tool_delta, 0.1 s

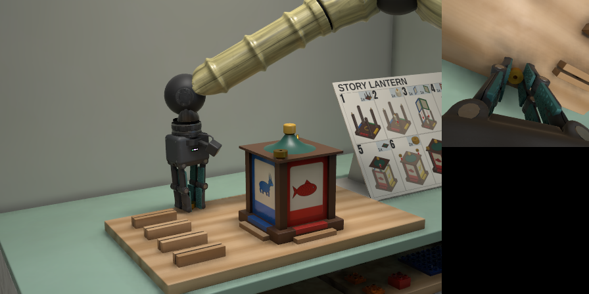R -78 388 1184, 0 100 -1, -80 0 -60, 23. Camera 430, -1 22 97, 100 3 0

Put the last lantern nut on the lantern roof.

R500501493500500499491
